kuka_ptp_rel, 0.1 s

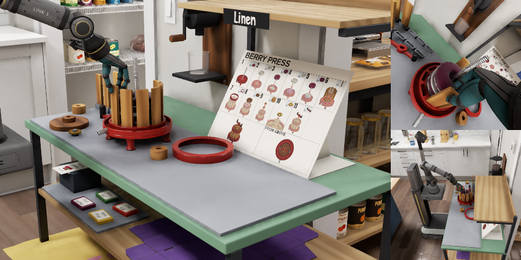R joints -43 -18 -64 124 -10 31 -13, 419 -136 178, -3 0 -100, 100 -8 -3, 7, tips 13 27 105, 18 45 106, 3 48 105. Torso joints 494. Base. Camera -362 -1557 558, 57 76 -30, 80 -60 0

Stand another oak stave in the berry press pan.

PTP_REL {A1 -0.15, A2 0.07, A3 -0.21, A4 0.12, A5 0.08, A6 -0.20, A7 -0.09}
GRIP(3.7)
SET_thumb({thumb_x -1.0, thumb_y -3.0, thumb_z 1.0})
SET_index({index_x 0.3, index_y 2.9, index_z 1.2})
